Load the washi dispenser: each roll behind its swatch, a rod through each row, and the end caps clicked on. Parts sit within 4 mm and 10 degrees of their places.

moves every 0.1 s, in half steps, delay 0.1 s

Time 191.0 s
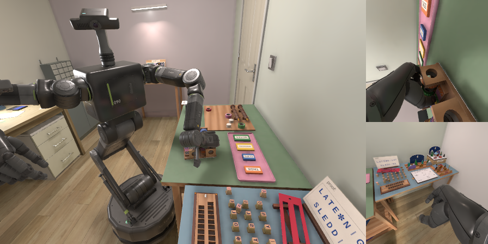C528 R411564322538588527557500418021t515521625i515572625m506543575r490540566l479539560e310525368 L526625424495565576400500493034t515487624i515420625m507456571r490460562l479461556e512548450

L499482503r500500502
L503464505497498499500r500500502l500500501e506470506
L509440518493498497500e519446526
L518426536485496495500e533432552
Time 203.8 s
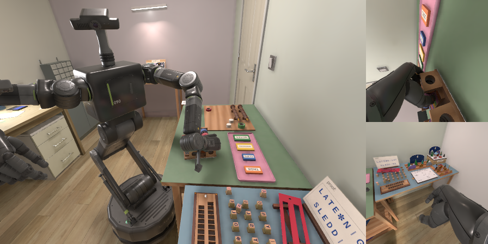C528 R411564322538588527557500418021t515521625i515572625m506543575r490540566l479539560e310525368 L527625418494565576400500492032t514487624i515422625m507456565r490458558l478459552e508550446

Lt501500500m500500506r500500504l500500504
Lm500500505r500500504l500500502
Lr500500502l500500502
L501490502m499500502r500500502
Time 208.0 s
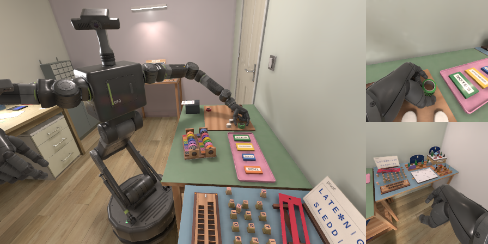C528 R411563322538588527557500418021t515521625i515572625m506543575r490540566l479539560e310524368 L586627478487575436402500519034t515487624i515420625m506456575r490460566l478461559e511554550

hold
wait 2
Lt500497500i500503500
Lt500495500i500505500
Li500505500
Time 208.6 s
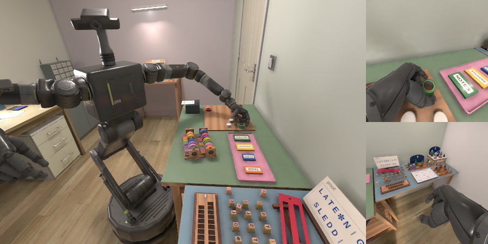C528 R411563322538588527557500418021t515521625i515572625m506543575r490540566l479539560e310524368 L585627477487575436402500519033t515487624i515420625m506456575r490460566l478461559e511554550

Lt500496500i500505500
Lt500496500i500505500
Lt500496500i500505500
Lt500499500i500501500
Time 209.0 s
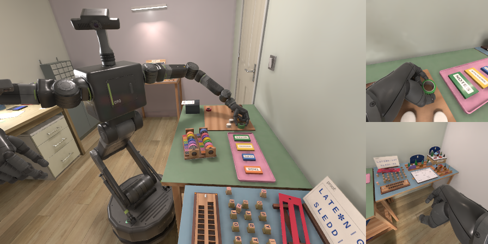C528 R411563322538588527557500418021t515521625i515572625m506543575r490540566l479539560e310524368 L586627477487575436402500519025t515482625i515426625m506456575r490460566l478461559e511554550

Lt500493499i501506499m500500498r500500499l500500499
Lt500487497i501512497m501500497r500500497l501500497
Lt501484497i502516497m501500497
Li501515497m500500497r500500497l501499497
Lt501484497i501516497m500500497r500500497l501499497
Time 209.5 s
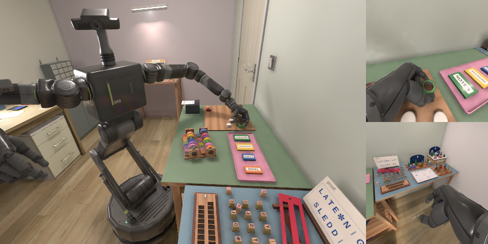C528 R411563322538588527557500418021t515521625i515572625m506543575r490540566l479539560e310524368 L586627477487575436402500519023t515480624i516427625m507456571r490460563l479461557e511554550

L502496499m500500497
L502482499m500500497r500500497l500500498
L498464497502500499500
L487452491504500500500m500500497r500499497l500500498
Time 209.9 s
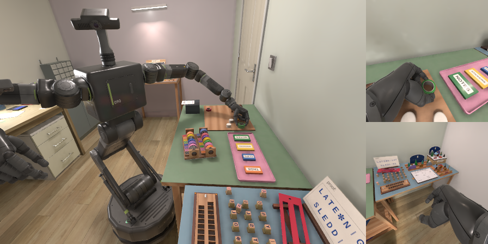C528 R411563322538588527557500418021t515521625i515572625m506543575r490540566l479539560e310524368 L586626477487575436402500519023t515480624i514427625m506456568r490460560l479460554e511553550

L478446488509498499500
L474446485512498500500m500500497l500499498
L469458481516498499500r499499498
L464478480519498500500
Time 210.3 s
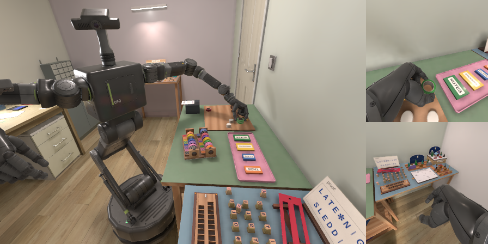C528 R411563322538588527557500418021t515521625i515572625m506543575r490540566l479539560e310524368 L581615475488580440402499518023t515480624i514427625m506456564r490459557l479460552e508547555

L462486477519496500500m500499498r500499499l500499499
L461488475521496499500
L448486466527496497500
L434490459534496498500
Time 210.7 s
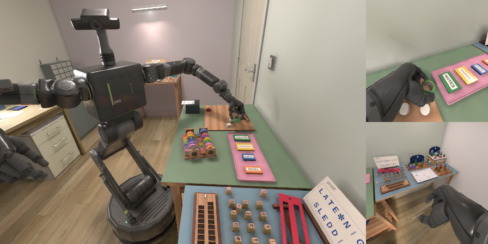C528 R411563322538588527557500418021t515521625i515572625m506543575r490540566l479539560e310524368 L574612471490586450401498516023t515480624i514428625m506455563r490458556l478459551e507546556

L426488454538494497500
L426490454539494499500
L427490456539494499500
L426492454541494498500
